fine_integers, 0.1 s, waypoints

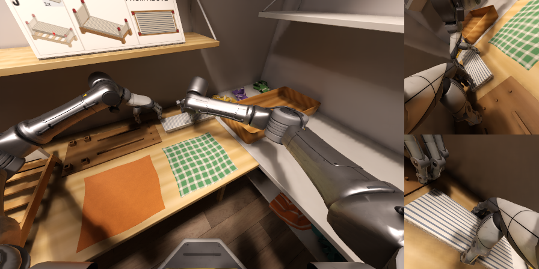R 734 80 812, -3 -2 -100, 89 44 -4, 100, tips 10 -4 133, 26 112 133, 7 113 133, -12 117 128. L 660 263 858, 15 8 -98, -49 87 0, 79, tips 11 -3 134, 25 -99 135, 7 -98 135, -11 -99 131. Base. Head 0 45. Camera 137 2 1277, 70 0 -71, 0 -100 0
73418,7958,81223,-16457,-26560,482,9964,985,-358,13252,2594,11188,13340,739,11264,13300,-1162,11689,12763,65987,26273,85830,-7531,28747,646,7896,1086,-348,13412,2504,-9890,13529,667,-9837,13517,-1130,-9896,13144,0,0,0,14,7856

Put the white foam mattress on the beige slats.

73411,7971,81185,-16496,-26538,489,8173,390,2506,13409,2501,8979,13763,742,9648,13541,-1171,11776,12769,66050,26186,85862,-7716,28783,559,7832,1100,-373,13403,2569,-9852,13536,664,-9855,13518,-1124,-9857,13142,13,-11,-3,82,7848
